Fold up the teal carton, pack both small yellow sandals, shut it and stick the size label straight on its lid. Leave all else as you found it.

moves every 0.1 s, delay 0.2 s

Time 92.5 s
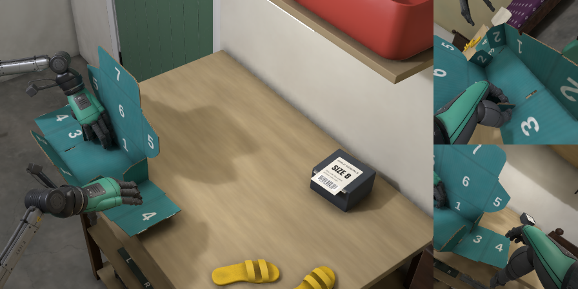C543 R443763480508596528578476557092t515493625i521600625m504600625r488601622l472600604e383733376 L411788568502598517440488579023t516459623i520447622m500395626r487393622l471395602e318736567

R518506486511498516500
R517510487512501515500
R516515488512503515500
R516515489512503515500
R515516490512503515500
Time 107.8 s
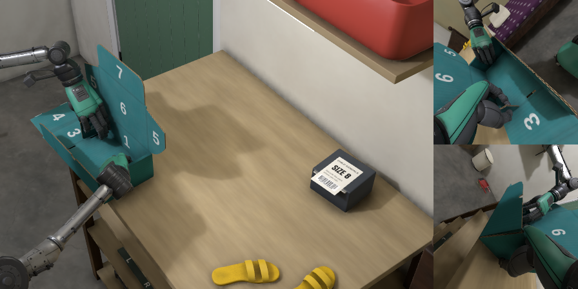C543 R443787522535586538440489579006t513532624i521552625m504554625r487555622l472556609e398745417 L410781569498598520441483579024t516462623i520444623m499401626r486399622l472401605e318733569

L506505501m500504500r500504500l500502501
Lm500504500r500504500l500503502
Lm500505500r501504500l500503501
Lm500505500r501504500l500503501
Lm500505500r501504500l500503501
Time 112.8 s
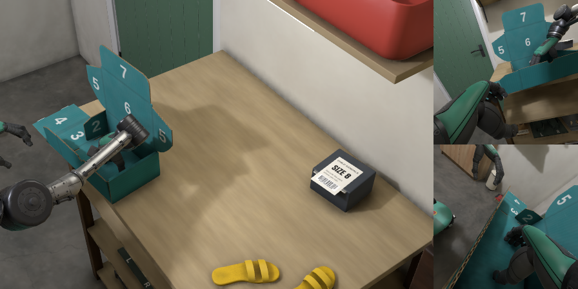C543 R434787537501600499438501579069t515505624i521589625m504588626r487589622l472591609e404731453 L367787548555583496438538431064t515492625i521414625m504413625r487413622l472411609e247752500

Rm500502500 L499499500
L497498500
hold
hold
hold
R500502500
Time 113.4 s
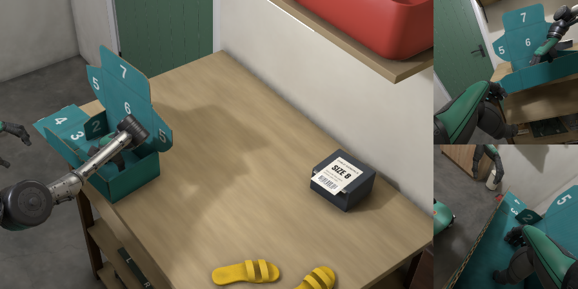C543 R434787537501600499438501579069t515505624i521589625m504588625r487589622l472591609e404731453 L366786548555583496438537431064t515492625i521414625m504413625r487413622l472411609e246751501

R500505500
R500507500
R500509499 L500500500
R500510499m500503501
R500510499
Ri499500501m500503502
R500511499m500504502
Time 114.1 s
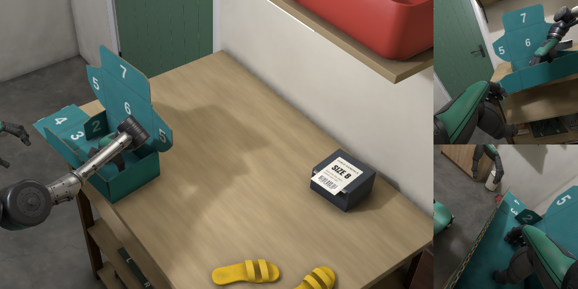C543 R434787537500600500438500579068t515505624i521588625m504588624r487589622l472591609e403731453 L365786547555583496438538431064t515492625i521414625m504413625r487413622l472411609e246751501

Ri499501501
hold
hold
L520500503498494500500t500496500i500505500m500505500r500505500l500505500e523511491
R500512499m499505501 L537500506497488500500e544520486
L542498513495487501500t500496500i500505500m500505500r500505500l500505500e548522496
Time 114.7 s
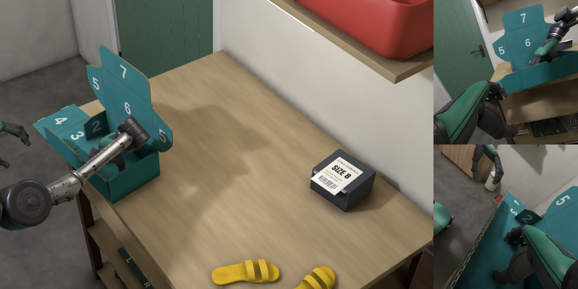C543 R434787537500600501438499579068t515505624i521588626m504588625r487589622l472591609e403731453 L366786548555583496438538431064t515492625i521414625m504414625r487413622l472412609e249753499

R500512499i499502499 L536498518495490501500t500496500i500505500m500505500r500505500l500505500e540520513
Rm500506501 L533498519495493501500t500496500i500505500m500505500r500505500l500505500e533517525
L532499514495495501500t500496500i500505500m500505500r500505500l500505500e529514530
Rm500506502 L531497507494498500500t500496500i500505500m500505500r500506500l500505500e524510531
L528498499494502500500t500496500i500504500m500505500r500506500l500505500e518507531
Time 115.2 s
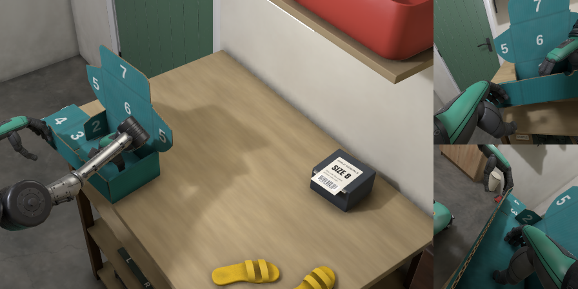C543 R434787537500600501438500579068t515505624i521588625m504588625r487589622l472591609e403731453 L383785553555584499451532419049t515486625i521423625m504422625r487421622l473420609e266761503

Rm500507502 L523498494495504501500t500496500i500504500m500505500r500506500l500505500e512504531
L518499491497506502500t500495500i501504500m500505500r500506500l500505500e508502531
Rt500501501 L515499490497507502500t500495500i501505500m500505500r500506500l500505500e506500531
Ri500501501 L514499490497507502500t500495500i501505500m500505500r500506500l500505500e506499530
Rm499508503 L511499492497506502500t500495500i500499500m500505500r500506500l500505500e506498524
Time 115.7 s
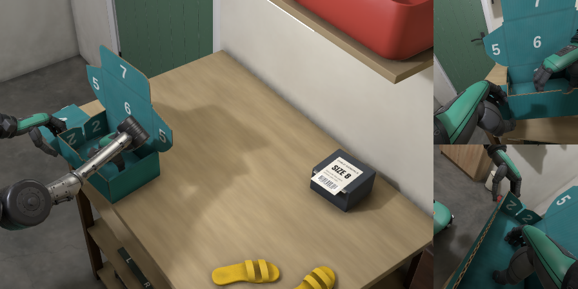C543 R434787537501600501438500579069t515504624i520589625m504587625r487589622l472591609e403731453 L396784552553584490447523418034t515479625i521430625m504431625r487431622l473429609e276765521

Rt500501500m499508502 L507499494497506503500t500495500m500505500r500506500l500505500e505499518
Rt500502500i501498500m499502501 L505499495496507503500t500495500m500505500r500506500l500505500
Rt500508500i501494500m500499500 L505499495496507502500t500494500m500505500r500506500l500505500
Rt501516500i500491500m500496500 L506499496497507502500t500494500m500505500r500506499l500505500
Rt501517499i500490500 L506499495497507503500t500494500m500499500r500506499l500505500
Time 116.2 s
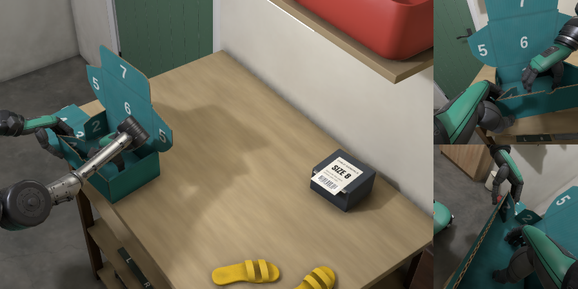C543 R434787537500600501438500579068t515505625i520589626m504587625r487589622l472591609e403731453 L400783548548586479437516424023t515472625i521429625m504438625r487441622l472437609e279764531

Rt500514499i500492500m499498500 L505499496497506503500t500494500r500505500l500505500
Rt500508499i500495500m499500500 L503500498497505503500t500494499m500499499r500501500l500505500
Rt500501500i500497500 L503500499497505503500t500498499m500502499r501494500l500499500
Rt500498500i501498500m500502500 L503500499497505503500t501493498i500504500m500504499r501495499l500493500
Rt500496500i501499500 Lt502488496i500507499m501506499
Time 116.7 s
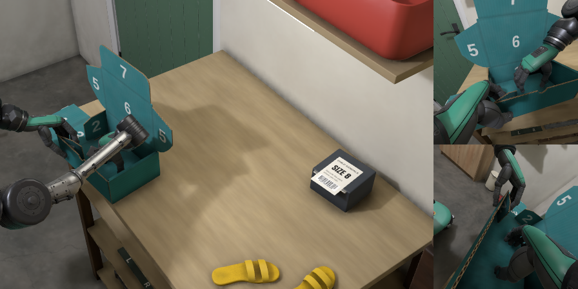C543 R433787538500600500438500579057t515514624i520587625m504585625r487589622l472591609e403731454 L401783546542586471430510430016t515465625i521430625m504437626r487446622l472444609e281763536

Rt500495500 Lt502484494i500508498m501506498r500498500
Ri500500501m500503501 L501500500t502487495i500504498r500500499
Rt500494501 L501500500t502488495i500502499
Lt502490496r500501500
R501513497t500494500 Lt502489496i500502500m500505498l500501500
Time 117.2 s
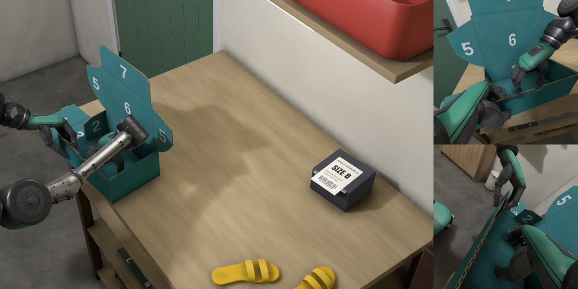C543 R433787538500600500438500579059t515513624i520587625m504586625r487589622l472591609e403731454 L401783545538586467426507433005t515459623i521438623m504441625r488441621l472437609e282762538

Lt503490497
Ri501501500 Lr500501500
L501499501t502492498m500504499
L498500501501499499500t501497499i500501500m500501500
L494501501502498497500t500500499i500499500m500499500r500499500l500499500
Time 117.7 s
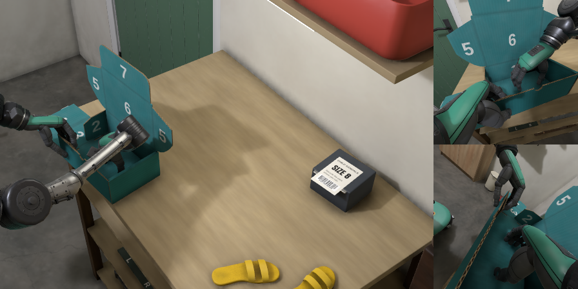C543 R433787538500600500438500579062t515510624i520587626m504586625r487589622l472591609e403731454 L401783545538586467426507433004t515459623i521438624m504441625r488442621l472438609e282762538

L492502501503498496500t500502499i500499499m500499499r500498500l500498500
L492503501504497497500t499503500i500498500m500499499r500497500l500497500
L492503502505497497500t499504500i500498500m500499499r500497500l500497500
L492504503506496497500t500508501i500495501m500495500r500494500l500493500
L491505505507496497500t500516501i500486500m500489499r500487500l500489500
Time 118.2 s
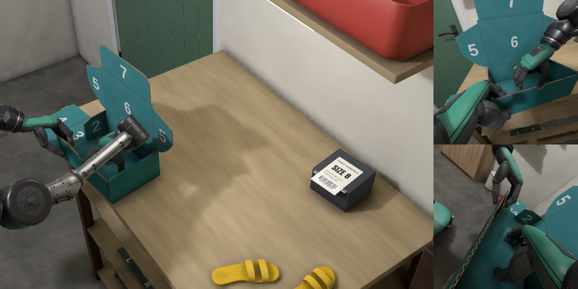C543 R433787538500600500438500579062t516510624i521587625m505586625r487589622l472591609e403731454 L398783545544586473430514430010t515461622i521434624m504437626r488438621l472436609e276763534

L491504505507495497500t500521502i500478501m500482499r500488500l500486500
L489503506509495498500t500522501i500473499m500481499r500484500l500483500
L487503507511496499500t500521500i499475497m500484500r500482500l501486499
L487504508512496499500t500520500i500485499m500486501r500482500l501488498
L487504509512495499500t500518500i500493500m500486501r500485500l500489496
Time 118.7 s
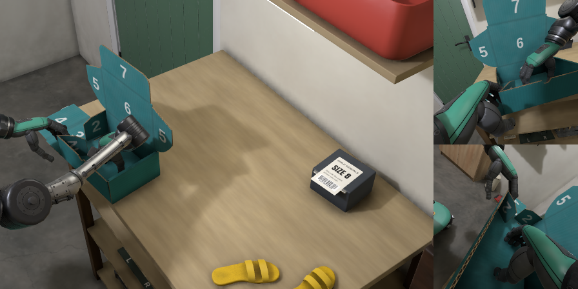C543 R433787538500600500438500579062t516510624i521588625m505586625r487589622l472591609e403731454 L392784548550586489436528428061t515486624i521405625m504415625r488420622l472415610e268763527

L484505512514494499500i500500501m500491500r500489500l499491496
L481504515517494499500i500503501l499493497
L479505517518494499500i500504501l500497499e483494477
L481505516517494499500i500504501e486494482
L489504512513495500500i500503501l501500500e493497488
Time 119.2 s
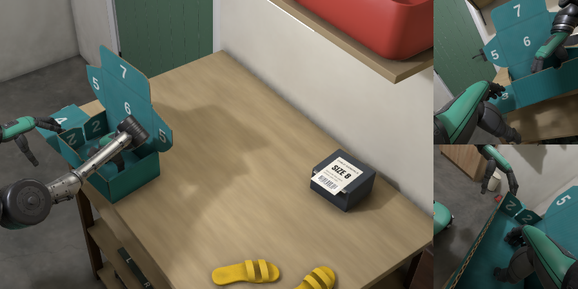C543 R433787538500600500438500579062t515510624i521588625m505586625r487589622l472591609e403731454 L384786555552584515443547433095t515507624i521396625m504400625r488399622l472400605e260761516

L498502508510496500500l500499500e501500492
L504500508511495499500e507502495
L507500509513494498500e510503498
L509505510515494498500e513505504
L511509510515494497500e515506512
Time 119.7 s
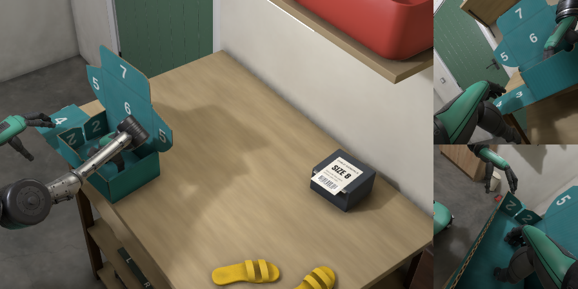C543 R433787538500600500438500579062t515510624i521588625m505586625r487589622l472591609e403731454 L380786561551577539450563440093t515507624i521399626m504400625r488399622l473401605e260761512

L510511508512495497500e514506515
L509509506508496498500e511504514
L505506503504498499500
L503502502
hold
